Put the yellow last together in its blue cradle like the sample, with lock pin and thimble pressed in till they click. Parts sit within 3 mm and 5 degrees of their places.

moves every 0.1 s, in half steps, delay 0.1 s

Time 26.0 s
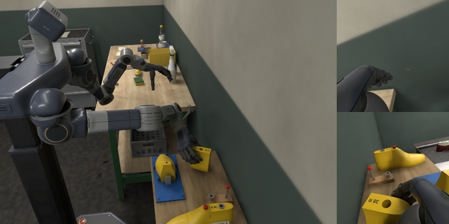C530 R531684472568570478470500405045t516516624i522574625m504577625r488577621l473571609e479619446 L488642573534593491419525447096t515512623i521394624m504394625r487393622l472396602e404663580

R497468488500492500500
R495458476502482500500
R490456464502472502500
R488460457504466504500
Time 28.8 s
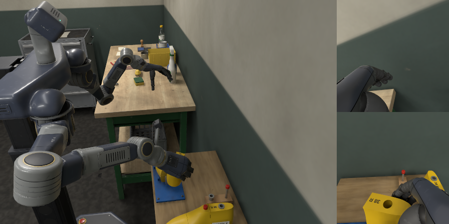C530 R505664433501580560598512482045t515516624i520574625m504576625r488576621l473571609e427597352 L488642572534593491419525447096t515512623i521394624m504394625r487393622l472396602e404663580

R478516495517472487500e447606480
R478522505519472487500e444638490
R475528517517474489500
R481530527510482492500
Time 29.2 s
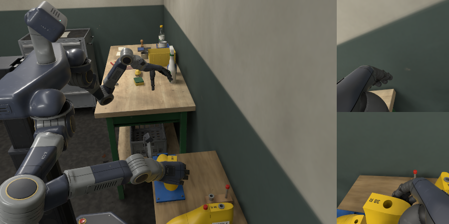C530 R501667432495574568600505502045t515516624i520574625m504576625r488576621l473571609e415616349 L488642572534593491419525447096t515512623i521394624m504394625r487393622l472396602e404663580

R487524529506490496500
R491512518502494498500
R496502506
hold
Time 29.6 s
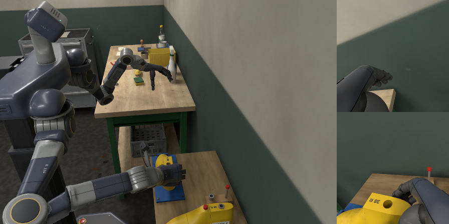C530 R497674438490568572599499514045t515516624i520574625m504576625r488576621l473571609e414629351 L488642572534593491419525447096t515512623i521394624m504394625r487393622l472396602e404663580

hold
hold
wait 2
R498496502
hold
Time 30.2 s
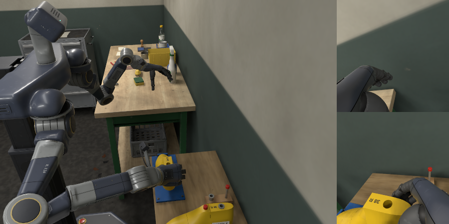C530 R497674438490569572599499514045t515516624i520574625m504576625r488576621l473571609e414629351 L488642572534593491419525447096t515512623i521394624m504394625r487393622l472396602e404663580

hold
R498498500
R500504508498500498500
R499508514494498496500
R498512510
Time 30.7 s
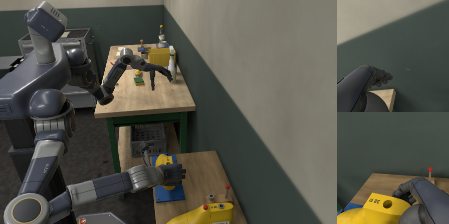C530 R497674438490569572599499514045t515516624i520574625m504576625r488576621l473571609e415628350 L488642572534593491419525447096t515512623i521394624m504394625r487393622l472396602e404663580

R498514504
R498518500
R496522500
R498526500
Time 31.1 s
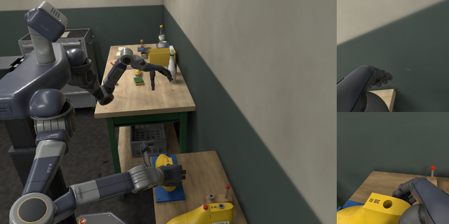C530 R497678440491571570599498515045t515516624i520574625m504576625r488576621l473571609e417629351 L488642572534593491419525447096t515512623i521394624m504394625r487393622l472396602e404663580

R498528500
R498530500
R498528500
R498514500
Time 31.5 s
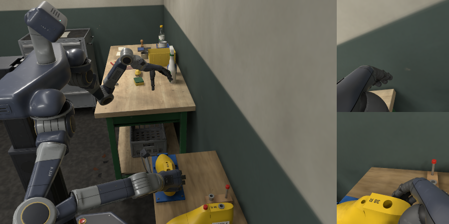C530 R497685440491571570599498515045t515516624i520574625m504576625r488576621l473571609e416634352 L488642572534593491419525447096t515512623i521394624m504394625r487393622l472396602e404663580

hold
hold
hold
R498502500t500521496i500487498m501493498r500497500
Rt499500500i500499500m500499500r500499500
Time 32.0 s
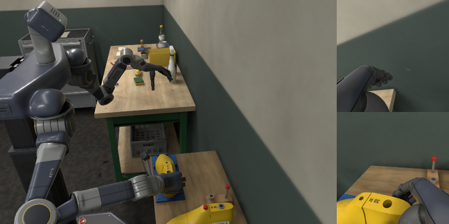C530 R497687440491571570599498515045t516516624i520575625m504576625r488576621l473571609e416635353 L488642572534593491419525447096t515512623i521394624m504394625r487393622l472396602e404663580

Rt500499500i500501500m500502500r500502500l500502500
Rt500498500i500503500m500503500r500503500l500503500
Rt500498500i500504500m500504500r500504500l500505500
Rt499493499i500507500m500507500r500507500l500512500
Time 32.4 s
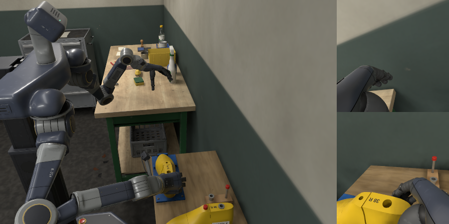C530 R497687440491571570599498515051t516513624i521578626m504579625r488578621l472574609e416636353 L488642572534593491419525447096t515512623i521394624m504394625r487393622l472396602e404663580

R498498500t499496500m500504500r500504500
Rt499499500i500502500m500501500
R498488498t499495500i500507500m500506500r500507500l500508499
R498470492t500490500i500512500m500511500r500512500l500511497
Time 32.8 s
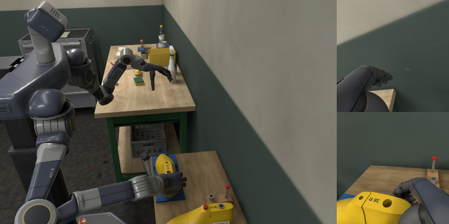C530 R497687440491571570599498515060t515509624i521583626m504583625r488583622l472585609e416636353 L488642572534593491419525447096t515512623i521394624m504394625r487393622l472396602e404663580

R501454482r500511500
R503444472m500506500
R501444468t500498500l501500500
R501456472
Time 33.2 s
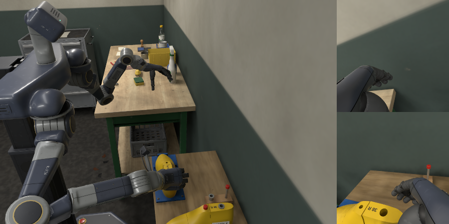C530 R498678436491571570599498515081t515499624i521595626m504594625r488595622l472595607e414631351 L488642572534593491419525447096t515512623i521394624m504394625r487393622l472396602e404663580

R501474482l500499501
R500488492l500501500
Rl499502499
hold
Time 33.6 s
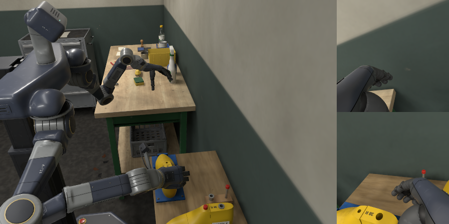C530 R498672432491571570599498515082t515498624i521595626m504595625r488595622l473595607e411629350 L488642572534593491419525447096t515512623i521394624m504394625r487393622l472396602e404663580

R498500500
hold
hold
R498500500
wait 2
R498500500
hold
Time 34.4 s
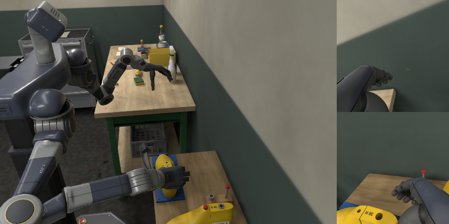C530 R498672432491571570599498515082t515498624i521595626m504595625r488595622l473593608e411629350 L488642572534593491419525447096t515512623i521394624m504394625r487393622l472396602e404663580

hold
Li499500500m500507500r500502500
Li497500500m500533494r500520501l501508504
Li495500500m501555473r501551487l503537506
Li495500500m502551457r502562458l507561486
Lm502527461r502542447l506553460
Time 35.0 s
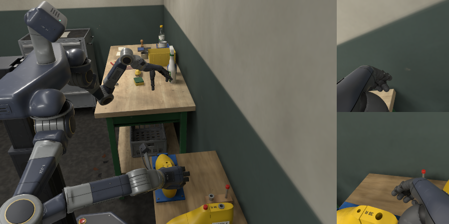C530 R498672432491571570599498515082t515498624i521595626m504595625r488595622l473593608e411629350 L488642572534593491419525447085t515512623i518395624m504429617r488418621l473409608e404663580

Lm501508478r502515463l505526456
Lm500503492r501501486
Lm500501495
Lr500500498
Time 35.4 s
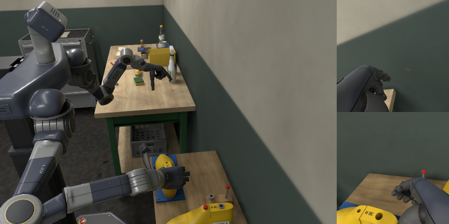C530 R498672432491571570599498515082t515498624i521595626m504595625r488595622l473593608e411629350 L488642572534593491419525447072t515512623i515395624m506457578r490460570l479461565e404663580

Lr500500498l500500498
Re498508502 Lr500500498
Re489540512 Lr500500498l500500498
Re483568521 Ll500500498
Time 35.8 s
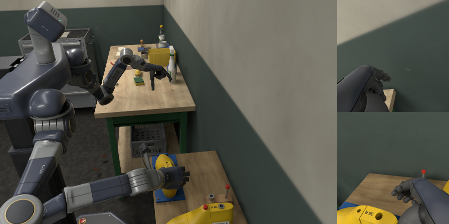C530 R498672432491571570599498515082t515498624i521595626m504595625r488595622l473593608e411630351 L488642572534593491419525447072t515512623i515395624m506457575r490460568l479461562e404663580

Re485576529
Re486578535
Re490578544
Re494574548
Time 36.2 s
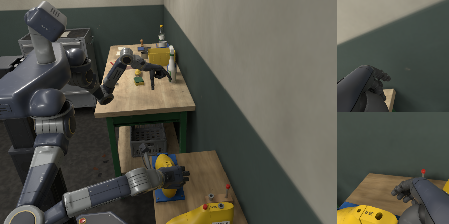C530 R498672432491571570599498515082t515498624i521595626m504595625r488595622l473593608e407646357 L488642572534593491419525447072t515512623i515395624m506457575r490460567l479461560e404663580

Re498570552
Re502568556
Re505564560
Re509558562
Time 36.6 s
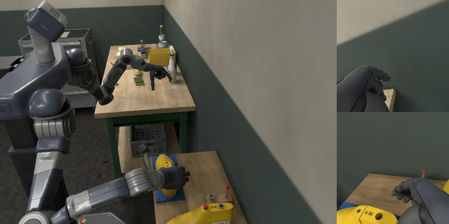C530 R498672432491570570599498515082t515498624i521595626m504595625r488595622l473593608e406662368 L488642572534593491419525447072t515512623i515395624m506457575r490460567l479461560e404663580

Re511550563
Re515544563
Re517540563
Re517534561
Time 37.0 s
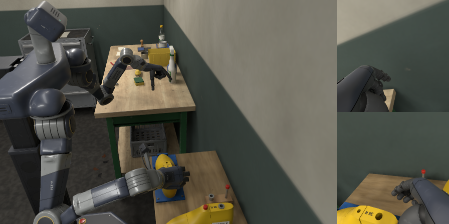C530 R498672432491571570599498515082t515498624i521595626m504595625r488595622l473593608e409673383 L488642572534593491419525447072t515512623i515395624m506457575r490460567l479461560e404663580

R500498500e518526555
R498496496e516520547 L500500494t500495502i500510502
R493486484500506500500 L505506476496502500500t500488502i500517502
R487474469498512500500 L514514455494506498500t500489501i500516501
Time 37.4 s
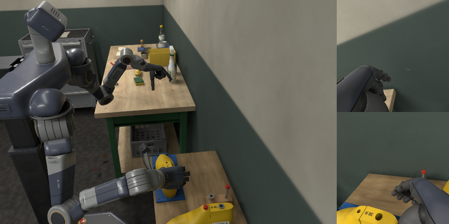C530 R498672432491571570599498515082t515498624i521595626m504595625r488595622l473593608e412680395 L488642572534593491419525447069t515511623i515397624m506457575r490460567l479461560e404663580

R482458451498518500500 L523522431492508498500t500488500i500511500
R479448439500520500500 L528528415488510497500t500491500i500511500
R477442433500522502500 L532530407486510497500t500489500i500512500e523520471
R475440431500524502500 L534530405486510497500t500489500i500510500e523516473
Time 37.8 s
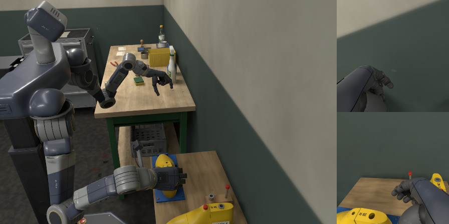C530 R495664422500571570600498502082t515498624i521595626m504595625r488595622l473593608e411679393 L493647558535592483416522450045t515496625i515416626m506457575r490460567l479461560e408667575

R475440431500526502500 L534532405486510497500t500490500e523516469
R475440433500524502500 L532532405486510497500t500491500e523518467
R477442435500522500500e506480462 L532532407486510497500t500493499i501512498m500500498r500499498l500500499e523516469
R480450443500520500500e507480468 L532532407486510497500t500499500i500501500m500499500r500499500e523514469
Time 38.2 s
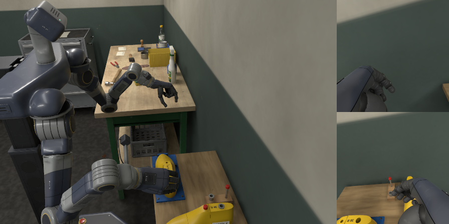C530 R491650407512571569599499483082t515498624i521595626m504595625r488595622l473593608e410675385 L501654536534589471413518455028t515484625i515425626m506457575r490460567l479461560e413670568

R484462457500516502500 L534532407486510499500t500495499i500505499r500499500e525512469
R487474471500510502500 L534532407486512499500t500499500i499495501m500500501r500500501e525508471
R495486488500504500500 L532532405484512497500t500499500e523506471
R498496498 L532532407484510497500e525504473
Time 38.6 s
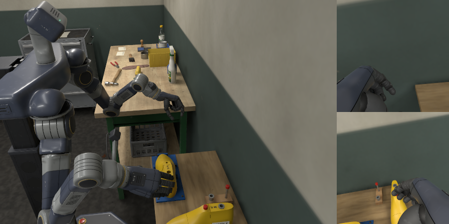C530 R487642397520572567596500471082t515498624i521595626m504595625r488595622l473593608e410671379 L508662515531585459409514461021t515479624i515430625m506456574r490459566l479461559e419672562

L534532407486510499500t500501500e531500473
L534530407486510499500e533496473
L534530407486510499500e533496473
L534530409486510499500e535494472
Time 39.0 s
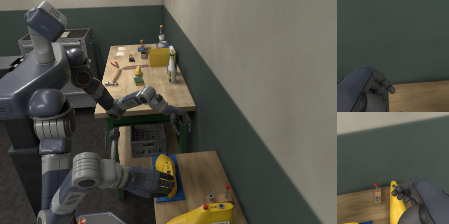C530 R488642396521572567596500471082t515498624i521595626m504595625r488595622l473593608e410671379 L516669493528580447406510467023t515480624i515427626m506457574r490460566l479461559e426672556

L534530409486510499500e537492470
L536530409484510499500e539490468
L536532409484510499500e542486466
L534532409486510499500e542484462
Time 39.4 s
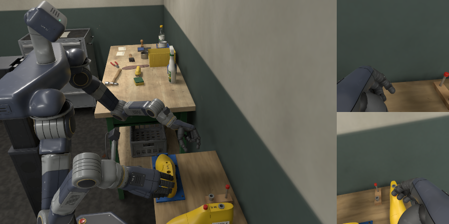C530 R487642396521572567596500471082t515498624i521595626m504595625r488595622l473593608e410671379 L523676472522574437404506474023t515480624i515427626m506457574r490460566l479461559e434670549

L536530409486510499500e544480456
L536528409486508501500e544476450
L534528411486508501500e542474448
L532526419486508501500e538472448
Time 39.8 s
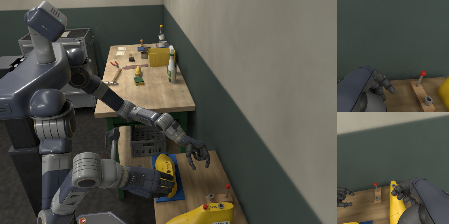C530 R488642396520572567596500471082t515498624i521595626m504595625r488595622l473593608e410671379 L531683450516568428402503481023t515480624i515427626m506457574r490460566l479461559e444666539

L527518439488506499500
L518510463492504500500
L509502484
hold
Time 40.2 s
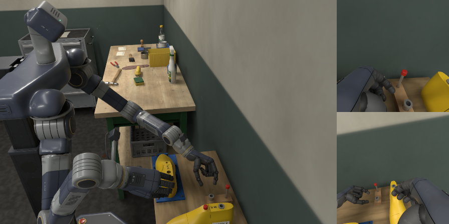C530 R488642396520572567596500471082t515498624i521595626m504595625r488595622l473593608e410671379 L536688435511562422401500486023t515480624i515427626m506457574r490460566l479461559e450661529

hold
hold
hold
hold
L496498504
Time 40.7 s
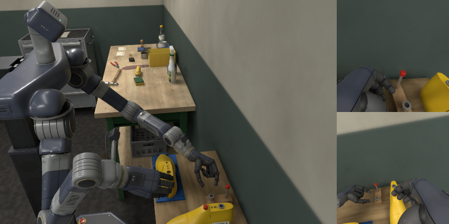C530 R487642396520572567596500471082t515498624i521595626m504595625r488595622l473593608e410671379 L536688435511562422401500486023t515480624i515427626m506457574r490460566l479461559e451661529

hold
hold
L498498500
L500504490
L503512478
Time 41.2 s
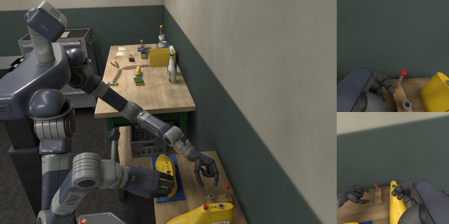C530 R487642396520572567596500471082t515498624i521595626m504595625r488595622l473593608e410671379 L536688435511562422401500486023t515480624i515427626m506457574r490460566l479461559e450661529

R498498502 L503522470
L505524468
L503524474
L501520484t500496500i500506499
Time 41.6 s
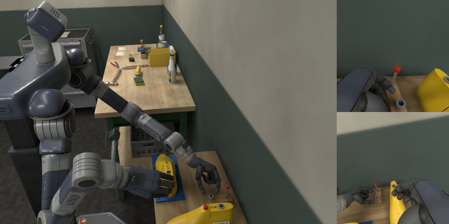C530 R488642396520572567596500471082t515498624i521595626m504595625r488595622l473593608e410671379 L537692429511562422401500486023t515480624i515427626m506457574r490460566l479461559e452659523

L498512494t500495500
L498506500i500506500
Lt500496500i500504500
Lt500497500i500504500
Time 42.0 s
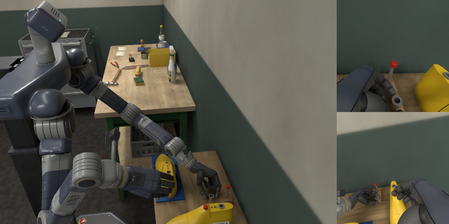C530 R488642396520572567596500471082t515498624i521595626m504595625r488595622l473593608e410671379 L538696426511562422401500486016t515476624i515432625m506457574r490460566l479461559e452659519

Lt500496500i500505500
Lt500496500
Lt499496500i500505500
Lt500496500i501505500
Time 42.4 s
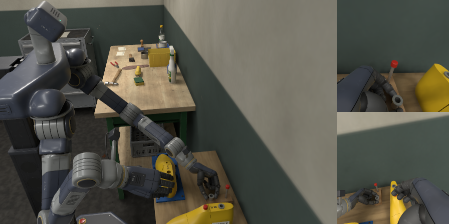C530 R488642396520572567596500471082t515498624i521595626m504595625r488595622l473593608e410671379 L538696426511562422401500486010t515472624i515437625m506457574r490460566l479461559e452659519

Lt500496500i501505500
Lt500496500i500505500
Lt500496499i500505498m500500499r500500499
Lt501492498i501508497m500500497r500500497l501499498
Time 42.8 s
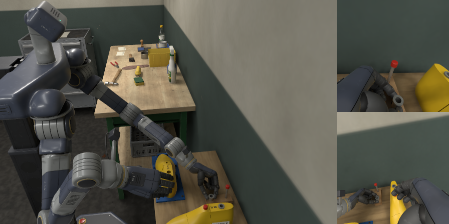C530 R488642396520572567596500471082t515498624i521595626m504595625r488595622l473593608e410671379 L538696426511562422401500486005t515469625i516441626m506457574r490460566l479461559e452659519

Lt501493498i501507497
Lt501491498i501508498m500500497r500500497l501500497
Lm500500497r500500497l500500498
Lm500500497l500500498
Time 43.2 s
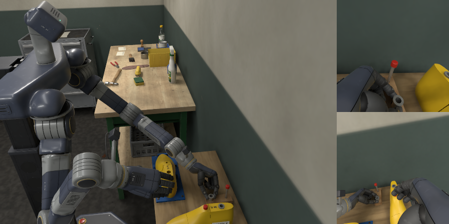C530 R488642396520572567596500471082t515498624i521595626m504595625r488595622l473593608e410671379 L538696426511562422401500486004t515468624i516442625m506457572r490460564l479460557e452659519

L498496502m500500497r500500497l500500498
L498482502
L496464502m500500497r500500497l500499498
L492448504
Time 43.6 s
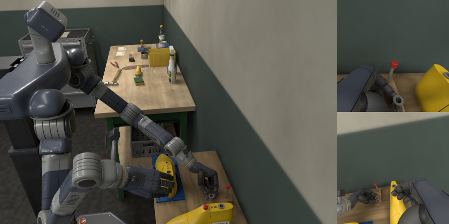C530 R488642396520572567596500471082t515498624i521595626m504595625r488595622l473593608e410671379 L538695426511562422401500486004t515468625i516442626m506456568r491460560l479461554e452659520

L486438507500502498500m500500497r499499498l500499498e509492524
L467430513500506500500
L447426522500510500500t501491497i502509497m500499498l500499499
L429436527500514500500r500499499l500499499
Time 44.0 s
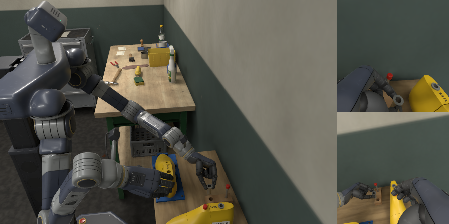C530 R488642396520572567596500471082t515498624i521595626m504595625r488595622l473593608e410671379 L534682428510562422401501488004t515468625i516442626m506456565r490459558l479459552e453658525

L419448530500516500500t501489497i502511496m500499499
R496498502 L410462534500518500500t501488496i501512495m500500499r500499499e472522555
L408472534500518500500t502486496i502514495r500499499e466522555
L408482534498518502500t502484495i503515495e460524546
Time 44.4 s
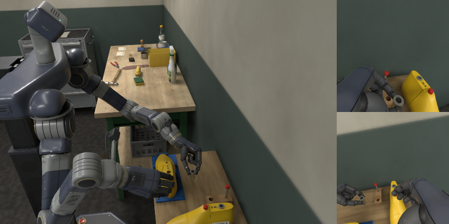C530 R487642396520572567596500471082t515498624i521595626m504595625r488595622l473593608e410671379 L518670434502562421400501498004t515468624i516443625m506455564r490458557l478458551e447663537

R498498502 L415490532500518502500t502482494i503516494r500499499
L433496525500514500500
L453502516500510500500
L476504507
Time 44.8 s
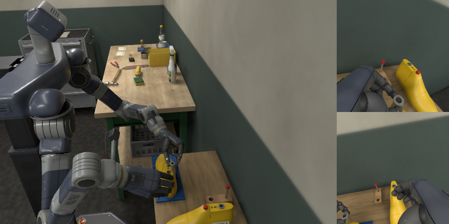C530 R487641396520572567596500471082t515498624i521595626m504595625r488595622l473593608e410671379 L500668441493562421400501509003t515467624i517443626m506455563r490457556l478458551e438669545

Lt502488497i501511496
L498500502500502500500t501493498i500507497
hold
hold
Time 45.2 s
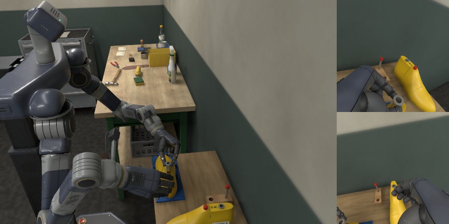C530 R488641396520572567596500471082t515498624i521595626m504595625r488595622l473593608e410671379 L497668442491562422401501512004t515468624i516442626m506455563r490457556l478458551e437670546

L498504504494500502500t502492498r500500501
L500508504490500502500
L500512504492500502500
L498512502496500502500
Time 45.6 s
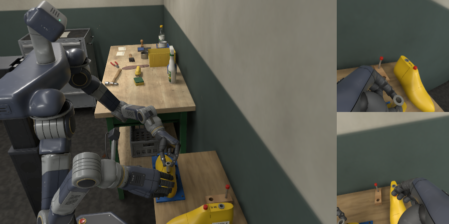C530 R487641396520572567596500471082t515498624i521595626m504595625r488595622l473593608e410671379 L498669442490559420401500512004t516468624i516442625m506455563r490457557l478458551e435671547

L498514502
L498516502
L498518502
L498518502
